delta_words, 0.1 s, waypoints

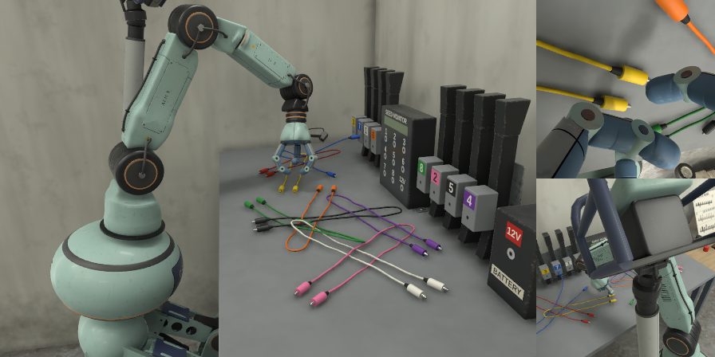R 57 403 1154, -6 94 -34, -18 -35 -92, 36, tips 0 29 103, 21 12 133, -21 12 133. Base. Camera 447, -2 33 94, 100 6 0

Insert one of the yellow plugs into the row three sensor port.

R down 36 away 2 tipaway 0 close 1t500500500i501501500m499500500 B500500500
